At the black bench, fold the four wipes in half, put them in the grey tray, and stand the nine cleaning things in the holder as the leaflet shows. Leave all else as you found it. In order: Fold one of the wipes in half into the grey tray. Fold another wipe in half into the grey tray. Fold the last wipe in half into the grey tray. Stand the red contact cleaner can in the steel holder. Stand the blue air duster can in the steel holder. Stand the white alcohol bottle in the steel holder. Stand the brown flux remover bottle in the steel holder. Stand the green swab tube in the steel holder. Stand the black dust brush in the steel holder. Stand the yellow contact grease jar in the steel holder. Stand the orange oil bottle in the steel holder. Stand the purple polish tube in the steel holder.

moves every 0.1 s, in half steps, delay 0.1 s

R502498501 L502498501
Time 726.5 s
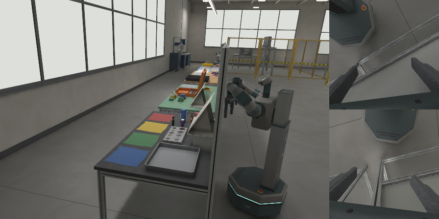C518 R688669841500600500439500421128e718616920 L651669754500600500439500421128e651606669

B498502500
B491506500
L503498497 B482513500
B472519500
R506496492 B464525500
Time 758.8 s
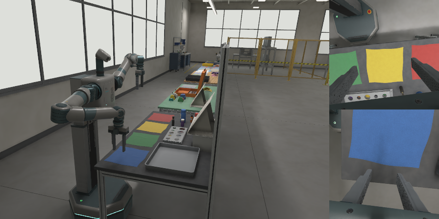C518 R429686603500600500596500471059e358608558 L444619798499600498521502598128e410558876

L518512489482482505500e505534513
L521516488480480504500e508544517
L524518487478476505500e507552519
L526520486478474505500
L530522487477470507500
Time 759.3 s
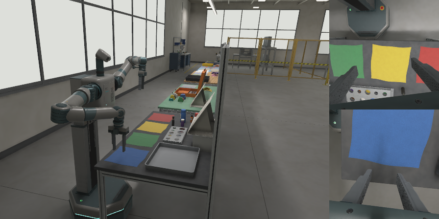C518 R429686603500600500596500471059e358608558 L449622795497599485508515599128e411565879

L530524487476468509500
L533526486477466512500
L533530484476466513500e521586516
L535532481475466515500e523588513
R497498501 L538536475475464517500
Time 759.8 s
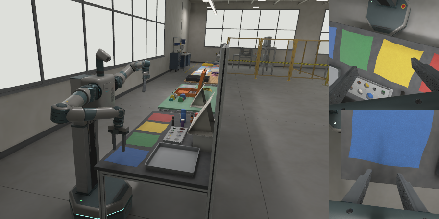C518 R429686603500600500596500471059e358608558 L455628792494595469485530594128e415580883

L540538470474464519500
L539542463475464521500e545608498
L540544455476466524500e549610494
L540546446477466527500e554608483
L542548438478468529500e563614474
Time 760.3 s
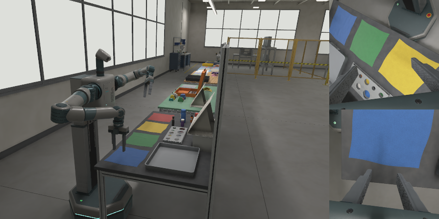C518 R429686603500600500596500471059e358608558 L463636785491587451458541581128e422601884

L540550426479470532500e569616465
L538550416482472536500e578614454
L534548406483474536500e584608442
L529546397488478536500e591600430
L525542388492482536500e596594421
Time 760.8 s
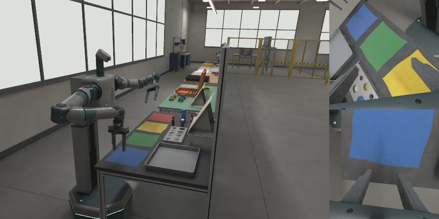C518 R429686603500600500596500471059e358608558 L472646770483576438434538565128e435623877

L518540379495484535500e599586409
L511538369499488535500e603574400
L505534364502490534500e603564391
L497532358507492534500e606546383
L489528354512494532500e605536376
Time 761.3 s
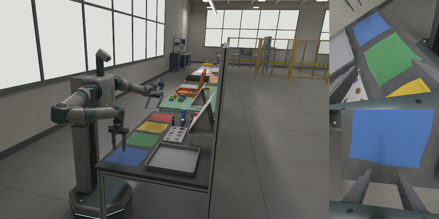C518 R429686603500600500596500471059e358608558 L475654745470569434421520557128e454640860

L481526355516496527500e603524367
L472524355520496524500e598512362
L464524358524498520500e593500358
L457524362526498516500e586490355
L453524367527498512500e579480351
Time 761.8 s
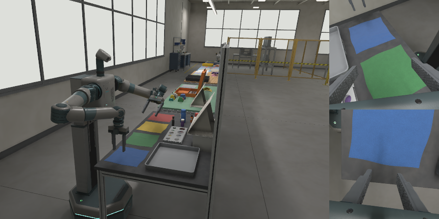C518 R429686603500600500596500471059e358608558 L471659717458570442418498557128e475645834

L450526374530498507500e572470352
L446528383531496503500e564460351
L443530393533496500500e555452356
L444532402535496496500e546446356
L446534412535496492500e538440359
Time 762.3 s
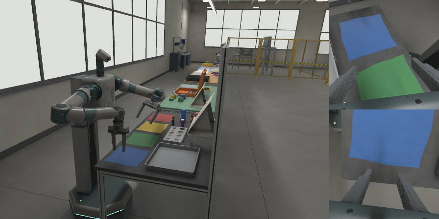C518 R429686603500600500596500471059e358608558 L461665692456579458417482553128e489639804

L450534422534494489500e528440366
L455536431532494484500e520434369
L459536442531492481500e513434376
L464538448529492480500e506434382
L467536456525492479500e500436390
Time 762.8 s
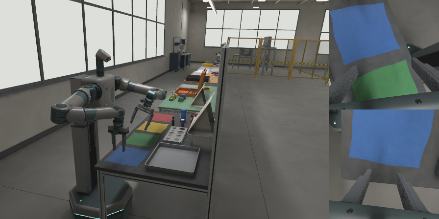C518 R429686603500600500596500471059e358608558 L452673677464590476414478545128e495627777

Re504496502 L475536462523492478500e495438396
L481534469522492477500e489442403
L486532474520490476500e486446410
L490530478518490475500e485448418
Re503496499 L495526482515492476500e482450424
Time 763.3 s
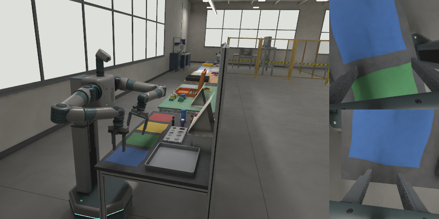C518 R429686603500600500596500471059e358608558 L447680670479597489408484536128e494615757

L498524486513494477500e480458429
L499520488511494481500e480464438
L502518492508494482500e482468448
L502514495507494484500e484474458
L503510497506496487500e484478462
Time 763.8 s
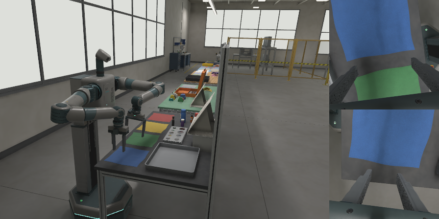C518 R429686603500600500596500471059e358607558 L447685666493600497405495531128e490606744

L501508498505496489500
L503506499
hold
hold
L499498502501500498500
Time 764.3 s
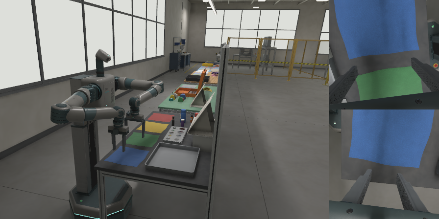C518 R429686603500600500596500471059e358608558 L448687666499600500404499529128e488603739

hold
hold
hold
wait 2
L498498505
hold
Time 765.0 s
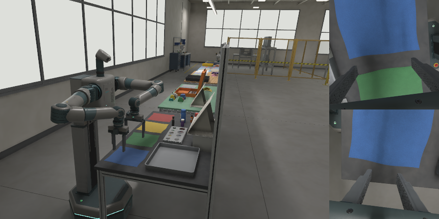C518 R429686603500600500596500471059e358608558 L448686666500600501404500529128e488603739

hold
hold
R500506504 L497506501498500499460
R500514504 L496514498498500499460
R501528507 L495528496500500500460
R500540509 L494540493500500500481
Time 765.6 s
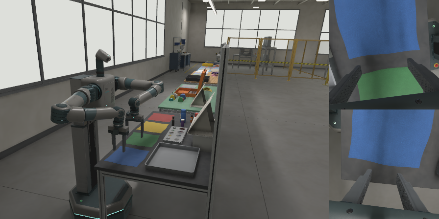C518 R429687603500600500596500471059e358608558 L448687666500600500404500529094e488603739

R501554512 L496554489
R502564514 L495564487498500499492
R504572515 L494572484
R503572517 L494574484498500499495
R502568514 L494568484
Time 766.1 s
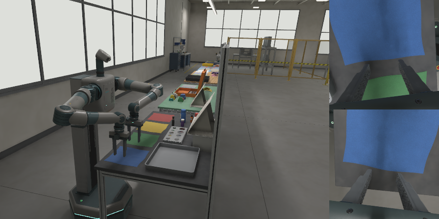C518 R430698605500600500596500471059e362611558 L447698663500600500404500529067e486610736

R503558512 L495558487
R501546512 L493544490
R500532509 L496534494
R499520506
L498510499500500500497
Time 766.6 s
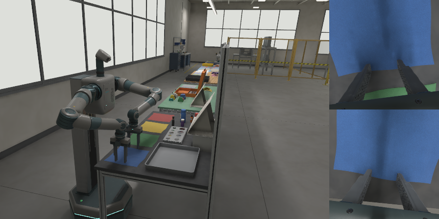C518 R431710607500600500596500471059e367615559 L446709660500600500404500529062e484618733

hold
hold
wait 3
R498500504 L499500502
R498502504 L499502502
R498504504 L499504502
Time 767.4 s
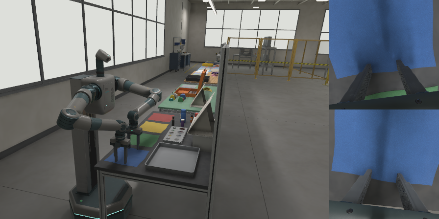C518 R431711607500600500596500471059e367616559 L446711660500600500404500529059e484619732

R499504502498500499500 L499506502
hold
hold
hold
hold
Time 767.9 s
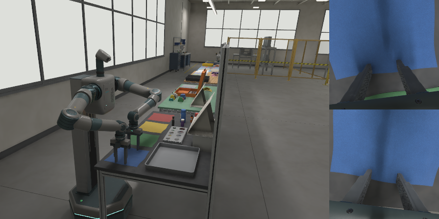C518 R431712607500600500596500471059e368616559 L446712660500600500404500529059e484620732

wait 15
R499500502 L498500504
R499502502
hold
L499500502
hold
hold
hold
R498502504 L499500502
L499502502
hold
hold
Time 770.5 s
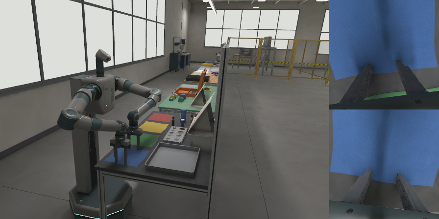C518 R431712607500600499596500471059e368616559 L446712660500600500404500529059e484620732

R498502504500500500494 L499502502500500500493
hold
R499502502
hold
R499502502501500498494 L497502501500500500496
hold
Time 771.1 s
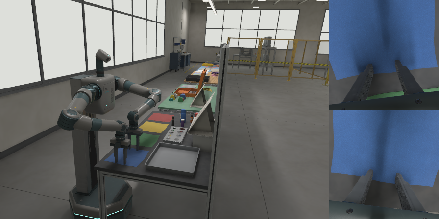C518 R431712608500600499596500471054e368616559 L446712660500600500404500529053e484620732

hold
R499502502500500500500
R499502502500500500496 L499502502497500501493
hold
hold
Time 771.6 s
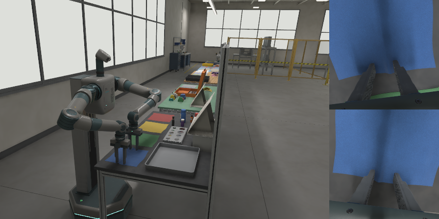C518 R431712608500600500596500471045e368616559 L446712660500600500404500529043e483620732

L498502504500500500500
hold
R499502502500500500493 L498502504500500500496
hold
hold
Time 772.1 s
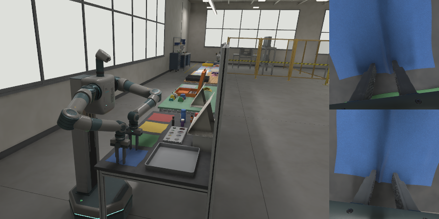C518 R431712608500600500596500471038e368616559 L446712660500600500404500529039e484620733

hold
R499502502500500500496 L499502502500500500494
hold
hold
hold
R497502501500500500493 L499502502500500500495
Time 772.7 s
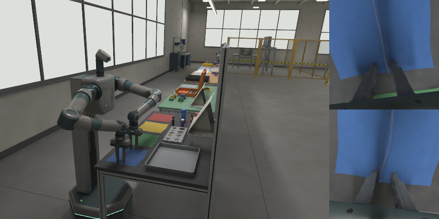C518 R431712608500600500596500471034e368616559 L446712660500600500404500529033e484620733

hold
hold
hold
R497502501500500500496 L497502503500500500494
hold
hold
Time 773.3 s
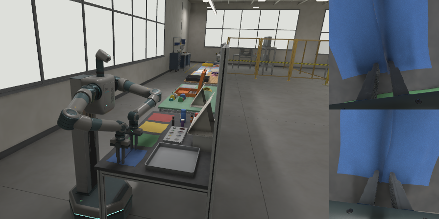C518 R431712608500600500596500471024e368616559 L446712660500600500404500529023e484620732

hold
R499502502500500500493 L498502504500500500495
hold
hold
hold
R499502502500500500496 L498502504500500500494
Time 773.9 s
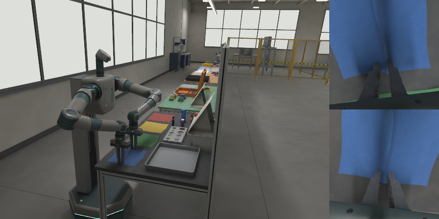C518 R431712608500600500596500472018e368616559 L446712660500600500404500529019e484620732

hold
L497504503
hold
hold
R499498502 L499498502500500500500
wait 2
L499500502500500500503
hold
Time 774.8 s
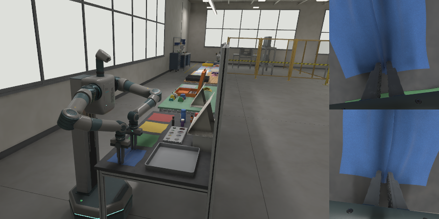C518 R431712608500600500596500472014e368616559 L446712660500600500404501528014e484620732

R499498502500500500493 L499500502500500500492
R499500502
L498500504500500500492
L497504503500500500495
hold
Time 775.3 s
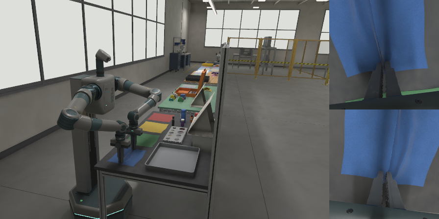C518 R431712608500600500596500472007e368616559 L447712660501600500404501528007e484620732

hold
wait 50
R497494501498500499500 L497496503
R499484502 L498488504501500503500
R499470502498502499500 L498474504
R499458502 L500458504
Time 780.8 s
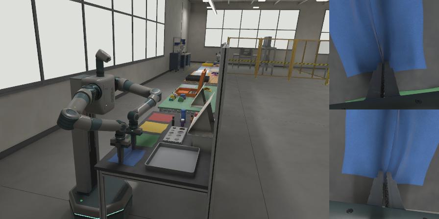C518 R431711608500600500596500472006e367616559 L446711660500600500404500529003e484620732

R499444502498502499495 L500444504
R499434502 L501434503
R501426503 L501428503
R502424501 L501424503
R500424500 L501424503
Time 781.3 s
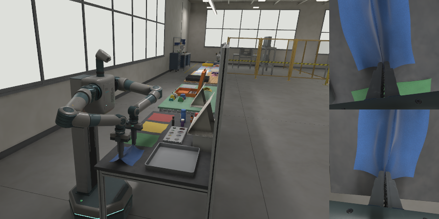C518 R431700608501600499596499471003e365613558 L447700660500600500404500529003e485613733

R499424502 L501424503
R501424503 L501424503
R499424502 L501424503
R502424501 L501424503
R500424500 L501424503
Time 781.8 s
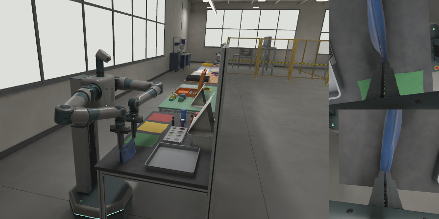C518 R431685608501600500596499471003e363609558 L447685660500600500404500529003e486604734

R499432502 L501430503
R499440502 L501440503
R499452502 L501452503
R501462503499500502500 L501464503
R499476502
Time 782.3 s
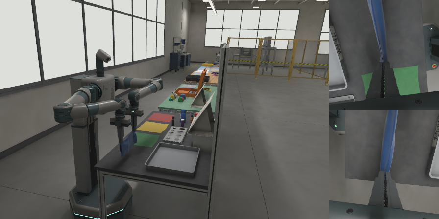C518 R432673607501600500596499471003e363606558 L448673660500600500404500529003e486596735

L498488504
hold
hold
hold
hold
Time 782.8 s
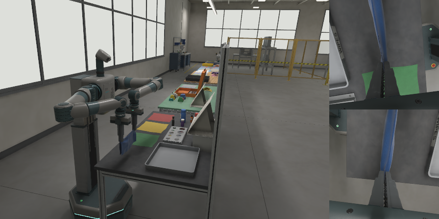C518 R432671607500600500596500471003e363606558 L448671660500600500404500529003e486595736

hold
hold
hold
hold
hold
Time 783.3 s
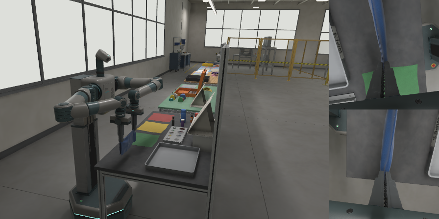C518 R432671607500600500596500471003e363606558 L448671660500600500404500529003e486595736

hold
hold
hold
hold
hold
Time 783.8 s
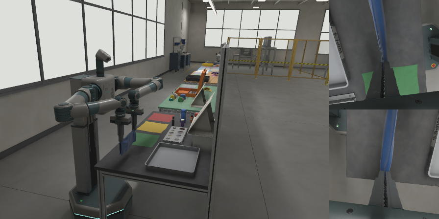C518 R432671607500600500596500471003e363606558 L448671660500600500404500529003e486595736

hold
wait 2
R506498501501500498500 L506496501498502499500
R515500500 L515496500499502497500
R529500498500500496500e520496500 L529496498498500495500
R541500497496498494500e527496499 L538498498499500493500
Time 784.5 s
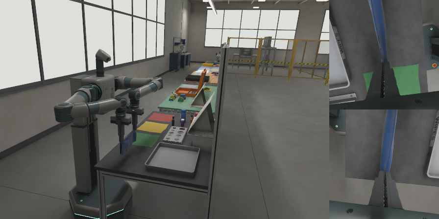C518 R433671607501600500596499471003e364606558 L449671660500600500404500529003e486595736

R553498494495498491500e533496500 L553498495498500490500
R565498492496498489500e539500500 L562498493496500489500
R577498489495500487500e545500503 L577498491495498487500
R591498489496500485500 L588498490496498485500
R603498486495500482500 L602498487495498482500
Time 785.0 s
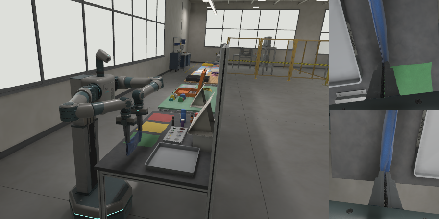C518 R445671605507600498596493472003e370605558 L461671658507600498405507529003e487594738

R614498486494498480500 L614500486494498480500
R619498484494498480500 L619500484494498480500
R624498484492498479500 L621500485494498480500
R625498482492498479500e567502513 L622498483494498480500
R625500482493500477500 L622498483494500480500
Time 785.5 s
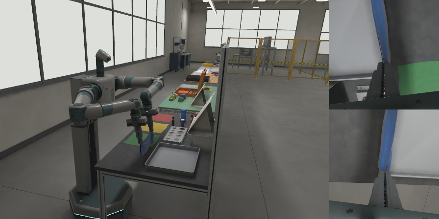C518 R468672602518598495594481473003e382606560 L483672654518598495406519527003e488593740

R625500480495500478500 L623498481494500480500
R624500479494500480500 L621500480494500480500
R624502479494498480500 L621504480494498480500
R624504479494498480500 L621508480494498480500
R624510479494498480500 L621510480494498480500
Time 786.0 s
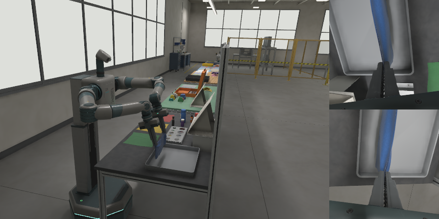C518 R493672598531595492591468475003e395607563 L508672650530595492409532526003e488594740

R624512479494498480500 L619512480494500480500
R624514479494500480500e569518532 L619516480494500480500
R622516479494500480500e568516533 L619518480493500481500
R622518479494500480500 L620520478493498481500
R621522480494498480500 L620522478493498481500
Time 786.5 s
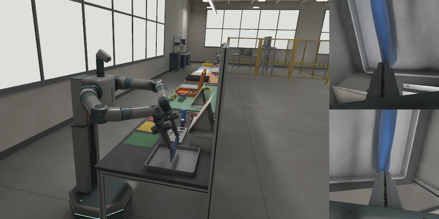C518 R517675593542590489587457476003e408610569 L532676646541590489413543524003e487599737

R615522480495498482500 L612524481495498482500
R605522482494500484500 L603522481495500482500
R593518483496500485500 L592520482496500485500
R581518486495500487500 L579516486496500485500
R568514487497500488500 L565514488497500488500
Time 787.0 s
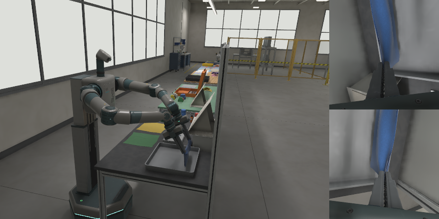C518 R539680589551585487582448478003e421615576 L553681641550586487417552522003e482607728

R557512491498500490500 L553512489496500489500
R545508494497500492500 L541510492497500492500
R533506495 L528506495
L513504500
R509498500499500497500
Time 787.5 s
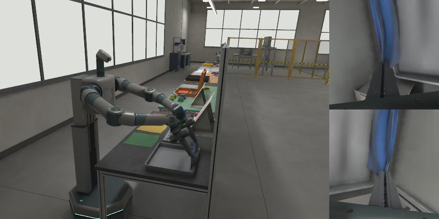C518 R549683587555582486580443479003e428618582 L564683639554583485420556521003e474615716

hold
R498496504 L494496508499500497500
L492496507
hold
hold
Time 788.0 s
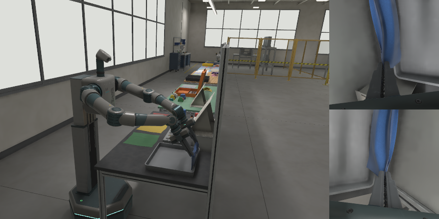C518 R550683587555582485579443479003e428618582 L564683638555582485421557521003e471616713

hold
hold
hold
hold
hold
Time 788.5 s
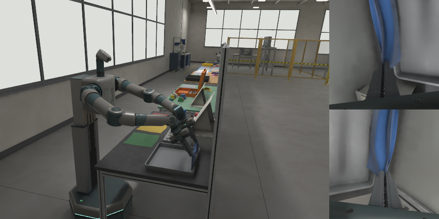C518 R550683587555582486579443479003e428618582 L564683638555582485421557521003e471616713

R498496504
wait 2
R494500504 L490500508
R489506506500502500500 L484506510
R481516507 L477512512
R477522507 L470520513
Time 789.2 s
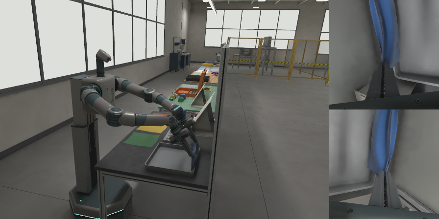C518 R549684587555582485579443479003e428618582 L564684639555582485421557521003e473616715

R469530510 L463528514
R465534510499500497500 L458534516
R461538513 L453538516
R458540514501498498500 L452540518500498500500
R457538513 L453540516
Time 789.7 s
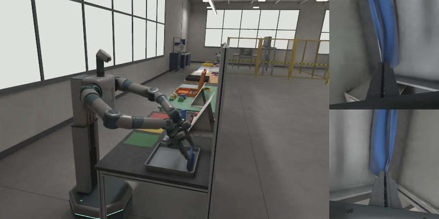C518 R543691588556582485579442479003e424621579 L557691641556582485421558521003e479615724

R456538515 L451540515
R454538514 L453538516
R454538514 L454538514
R454538514e475516488 L452538513
R452536513e475514488 L451538515
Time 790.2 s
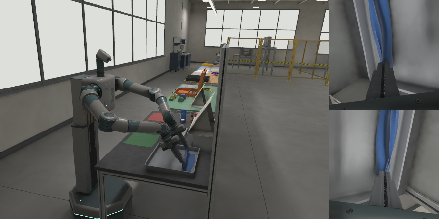C518 R535699591556582486579442479003e418625576 L548699643556582485421558520003e483617730

R452536513e475514488 L451536515
R452536513e476514489 L451534515
R457532513e480514491 L457530513
R461526513e481514494 L461526513e501510503
R469520510 L469520510
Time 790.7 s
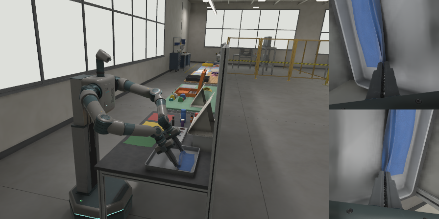C518 R526706593556582486579442479003e412627573 L539706645556582485421558520003e484619733

R475514506 L476514509
R484508506 L484508506
R491502505
hold
hold
